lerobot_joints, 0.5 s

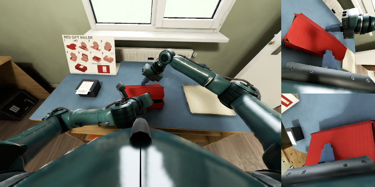R joints 65 25 -66 83 82 -73 49, 528 -18 131, 6 51 -86, 3 -86 -51, 0. L joints 45 21 -75 135 3 -95 101, 386 -19 172, 75 -31 -59, 4 -86 50, 0. Torso joints 330. Base. Head 0 50. Camera 106 0 534, 64 0 -77, 0 -100 0
{"right_j1.pos": 65.0, "right_j2.pos": 25.0, "right_j3.pos": -65.9, "right_j4.pos": 83.0, "right_j5.pos": 82.2, "right_j6.pos": -73.3, "right_j7.pos": 49.3, "right_grip.pos": 0, "left_j1.pos": 44.5, "left_j2.pos": 20.6, "left_j3.pos": -74.8, "left_j4.pos": 134.6, "left_j5.pos": 2.5, "left_j6.pos": -95.5, "left_j7.pos": 100.9, "left_grip.pos": 0, "t1.pos": 330.0, "forward.pos": 0.0, "left.pos": 0.0, "turn_left.pos": 0.0, "pan.pos": 0.0, "tilt.pos": 49.9}

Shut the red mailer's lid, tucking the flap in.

{"right_j1.pos": 64.8, "right_j2.pos": 25.0, "right_j3.pos": -66.1, "right_j4.pos": 83.0, "right_j5.pos": 82.2, "right_j6.pos": -73.4, "right_j7.pos": 49.3, "right_grip.pos": 0, "left_j1.pos": 44.6, "left_j2.pos": 19.1, "left_j3.pos": -75.4, "left_j4.pos": 133.2, "left_j5.pos": 2.0, "left_j6.pos": -95.6, "left_j7.pos": 100.9, "left_grip.pos": 0, "t1.pos": 329.6, "forward.pos": -0.1, "left.pos": 0.0, "turn_left.pos": 0.0, "pan.pos": -0.2, "tilt.pos": 49.9}
